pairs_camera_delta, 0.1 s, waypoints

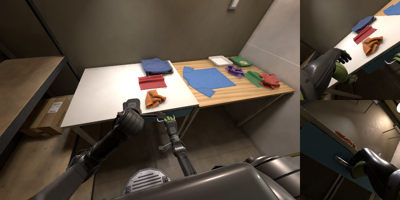R 112 151 753, -18 -30 94, -11 -94 -32, 0, tips 15 39 123, 21 51 124, 4 51 123, -13 52 122, -27 55 109. L -66 64 520, -4 46 89, 15 88 -45, 56, tips 15 -12 124, 21 -82 125, 4 -82 125, -13 -83 122, -28 -85 109. Base. Head -12 48. Camera 1382, 0 -67 -75

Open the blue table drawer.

R: position x=+8 y=+31 z=-30 rotation rx=+0.0 ry=-0.1 rz=+0.4 grip=+1 thumb thumb_x=+3 thumb_y=+24 thumb_z=-11 index index_x=-1 index_y=-11 index_z=-5 middle middle_x=+0 middle_y=-3 middle_z=-2 ring ring_x=+1 ring_y=-5 ring_z=-2 little little_x=+1 little_y=-3 little_z=-1 | L: position x=+0 y=+0 z=-1 rotation rx=+0.2 ry=+0.0 rz=+0.0 thumb thumb_x=+0 thumb_y=+0 thumb_z=+0 index index_x=+0 index_y=+0 index_z=+0 middle middle_x=+0 middle_y=+0 middle_z=+0 ring ring_x=+0 ring_y=+0 ring_z=+0 little little_x=+0 little_y=+0 little_z=+0 | base forward=-1 left=+0 turn_left=+0.0
